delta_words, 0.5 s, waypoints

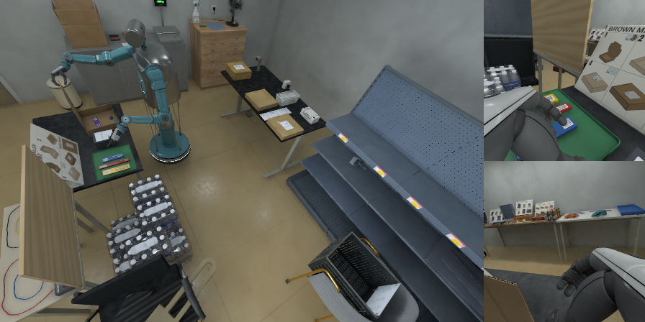R -1293 1087 1454, 37 65 -67, -88 0 -48, 30, tips 15 24 124, 21 69 125, 4 69 125. L -833 1255 1033, -68 71 -18, -26 0 97, 35, tips 15 -12 124, 15 -81 126, 6 -43 74. Base. Camera 2104, 13 78 61, 99 -16 0

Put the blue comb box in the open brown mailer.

R left 7 up 3 away 1 tipaway 0 open 1t500500500m500500500 L right 56 down 31 near 64 ccw 17 tipleft 1 open 1t500499500i500501500m500500499 B500501500
